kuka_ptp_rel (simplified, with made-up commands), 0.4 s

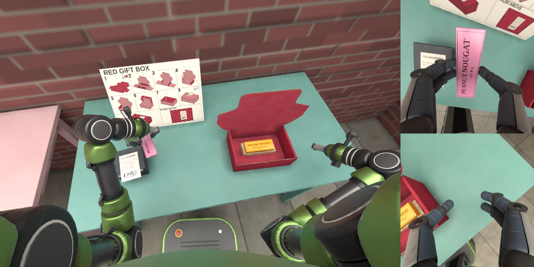R joints 60 -1 122 54 -110 72, 387 -508 125, 46 -23 -86, -47 -88 -1, 50, tips 0 -34 146, 12 33 147, -12 33 146. L joints 7 -4 141 42 -105 119, 441 190 189, 29 1 -96, 31 -95 8, 37, tips 0 28 145, 12 -26 146, -12 -26 146. Torso joints 627. Base. Camera 99 -3 796, 50 -2 -86, -4 -100 0

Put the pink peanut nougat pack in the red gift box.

L: PTP_REL {A1 -19.87, A2 5.05, A3 -3.32, A4 -5.98, A5 -1.72, A6 10.30}
L: GRIP(21.8)
